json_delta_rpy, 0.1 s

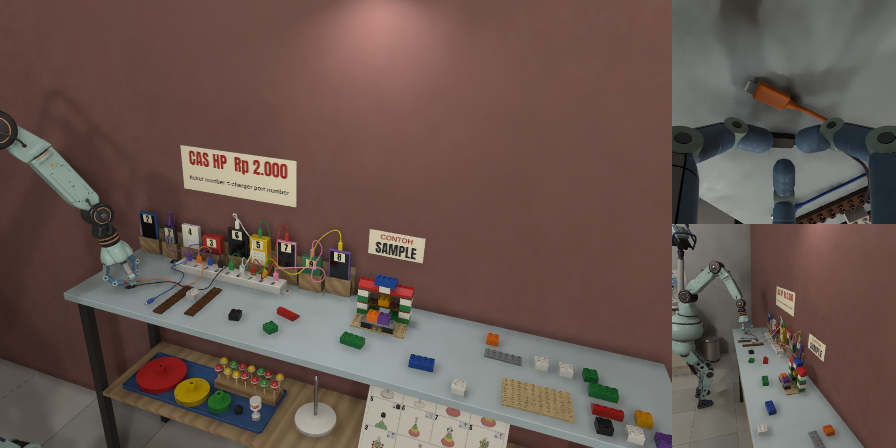R 378 -360 17, 9 -22 -97, 37 -90 24, 21, tips 0 -19 133, 16 9 133, -16 9 132. Base. Camera -873 -1182 829, 91 12 -39, 14 -99 4

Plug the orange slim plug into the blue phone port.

{"arm": {"position": {"x": 4.1, "y": 10.4, "z": -1.1}, "rotation": {"roll": 3.0, "pitch": 1.0, "yaw": 0.0}}}
